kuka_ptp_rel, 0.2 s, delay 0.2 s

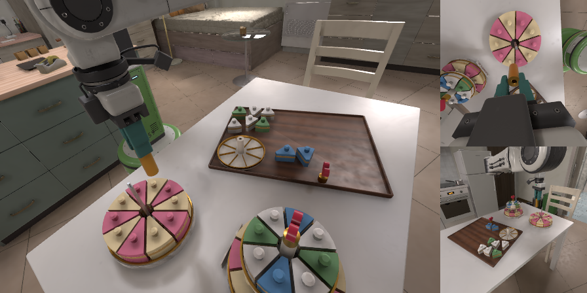R joints -3 84 95 108 -83 -87 -6, 583 -327 251, 0 0 -100, -99 17 0, 24. Torso joints 489. Base. Camera 894 -450 484, -50 56 -66, 80 60 -10

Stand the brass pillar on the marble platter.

PTP_REL {A1 1.55, A2 -0.55, A3 0.14, A4 -1.17, A5 0.54, A6 0.14, A7 -0.42}
GRIP(18.7)
